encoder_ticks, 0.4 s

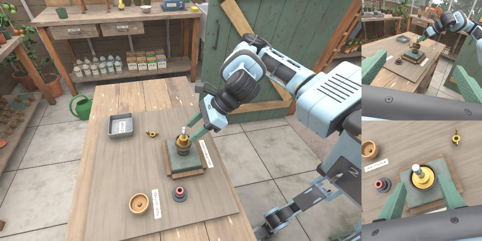R joints -6 99 47 133 -112 80 73, 470 -407 162, 58 -21 -79, -36 -93 -2, 53. L joints 68 29 -7 131 -82 69 -12, 412 92 293, 15 -99 -7, -99 -15 0, 110. Torso joints 379. Base. Camera 677 -74 604, -31 -63 -71, -90 44 1
1981,3178,2585,3559,774,2961,2878,53,2819,2376,1972,3540,1121,2828,1916,110,379,0,0,2048

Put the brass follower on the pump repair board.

1916,3201,2580,3512,733,2900,2881,53,2820,2377,1972,3541,1121,2828,1917,110,379,0,0,2048
